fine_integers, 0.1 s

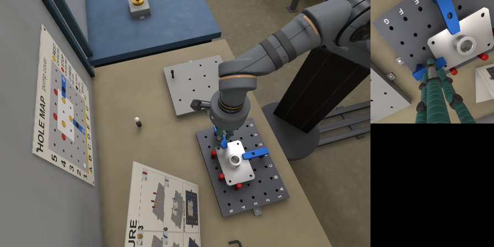R 630 -175 944, 0 0 -100, 37 93 0, 25. Base. Camera 923 -52 1606, -34 -33 -88, -64 77 -4
62962,-17477,94428,5976,30801,-7,2453,0,0,0

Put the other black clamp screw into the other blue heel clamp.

62962,-17477,95328,5983,30798,-21,3249,13,-15,0
